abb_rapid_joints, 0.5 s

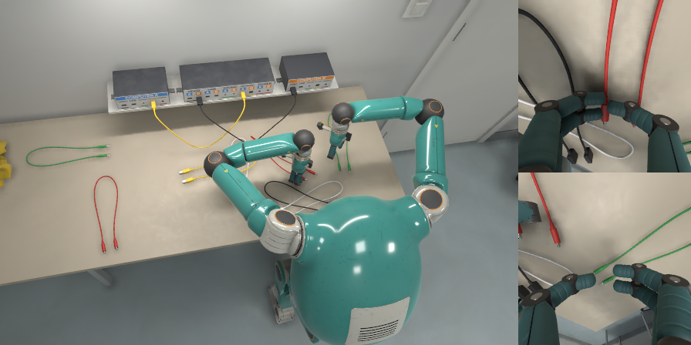R joints 119 52 -75 114 -79 97 -53, 421 -84 84, -6 -15 -99, 78 -62 5, 21, tips 0 -20 130, 12 18 131, -12 19 131. L joints 91 49 -56 125 -92 97 53, 360 61 15, -13 -9 -99, 76 -65 -4, 2, tips 0 11 130, 12 -7 130, -12 -9 131. Torso joints 354. Base. Camera -224 472 1347, 42 -18 -89, -20 -97 10
T_ROB_R: MoveAbsJ [119.2,52.0,-75.3,113.5,-79.4,97.5,-53.1], vmax, fine, tool0;
T_ROB_R: g_MoveTo 21.2;
T_ROB_R: Set_thumb [0.0,-19.9,129.7];
T_ROB_R: Set_index [11.5,18.3,130.8];
T_ROB_R: Set_middle [-11.5,18.5,130.9];
T_ROB_L: MoveAbsJ [91.2,49.4,-55.7,125.4,-92.0,97.2,52.9], vmax, fine, tool0;
T_ROB_L: g_MoveTo 2.5;
T_ROB_L: Set_thumb [0.0,11.3,130.1];
T_ROB_L: Set_index [11.5,-7.3,130.5];
T_ROB_L: Set_middle [-11.5,-9.3,130.8];
Set_torso [353.7];
Set_base [0.0,0.0,0.0];

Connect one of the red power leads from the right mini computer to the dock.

T_ROB_R: MoveAbsJ [118.9,43.9,-75.2,114.0,-82.7,93.7,-46.1], vmax, fine, tool0;
T_ROB_R: g_MoveTo 21.6;
T_ROB_R: Set_thumb [0.0,-20.0,129.8];
T_ROB_R: Set_index [11.5,18.4,130.7];
T_ROB_R: Set_middle [-11.5,19.3,130.6];
T_ROB_L: MoveAbsJ [91.7,60.4,-47.2,130.6,-81.4,99.9,49.8], vmax, fine, tool0;
T_ROB_L: g_MoveTo 0.0;
T_ROB_L: Set_thumb [0.0,-13.4,108.7];
T_ROB_L: Set_index [11.5,12.1,115.8];
T_ROB_L: Set_middle [-11.5,13.2,115.4];
